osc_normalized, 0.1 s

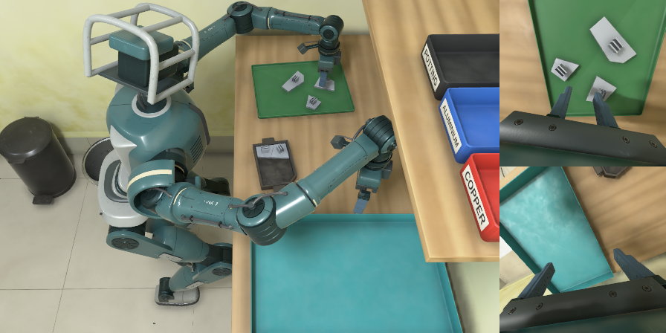R 531 -269 259, 0 0 -100, 35 94 0, 110. L 564 285 83, -1 -2 -100, 26 97 -2, 41. Base. Camera 210 -811 1183, 5 56 -82, 100 -9 0

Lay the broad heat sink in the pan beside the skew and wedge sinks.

[0.000, 0.000, 0.000, 0.000, 0.000, 0.000, -1.00, 0.043, 0.059, -0.029, 0.009, 0.005, -0.053, 0.26, 0.000, 0.000, 0.000]
